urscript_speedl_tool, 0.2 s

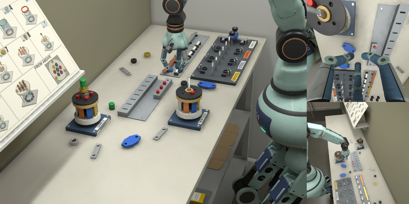R 51 827 1574, 0 100 -1, -67 1 74, 22, tips 0 -19 146, 16 10 147, -16 9 146. Base. Camera 977, -2 52 85, 100 4 0

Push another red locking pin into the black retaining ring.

speedl(in_tool([-0.076, 0.190, 0.140, 0.00, 0.01, -0.42]), a=5)
rq_move(217)
set_thumb([0.000, 0.000, 0.000])
set_index([0.000, 0.000, 0.000])
set_middle([0.000, 0.000, 0.000])
set_base([0.000, 0.000, 0.00])
